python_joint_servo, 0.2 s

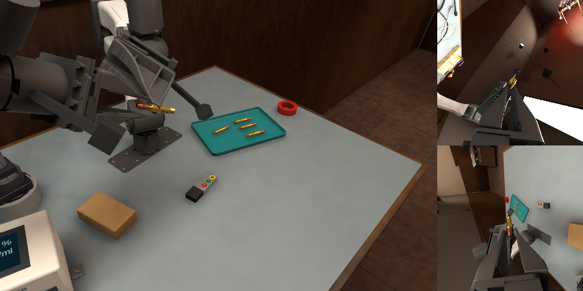R joints 55 -1 92 34 60 -117, 292 113 305, 1 87 -50, 13 -49 -86, 19. L joints 24 -63 154 -10 62 -54, 288 143 291, 60 -79 14, 34 41 85, 9. Camera 584 -111 527, -46 64 -62, 79 62 5
right.servo_j([0.953, -0.016, 1.597, 0.598, 1.053, -2.044])
right.gripper.move(0.019)
left.servo_j([0.424, -1.106, 2.694, -0.174, 1.079, -0.948])
left.gripper.move(0.009)

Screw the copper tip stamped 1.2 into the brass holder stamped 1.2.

right.servo_j([0.954, -0.016, 1.595, 0.588, 1.048, -1.947])
right.gripper.move(0.005)
left.servo_j([0.424, -1.105, 2.694, -0.173, 1.077, -0.948])
left.gripper.move(0.004)
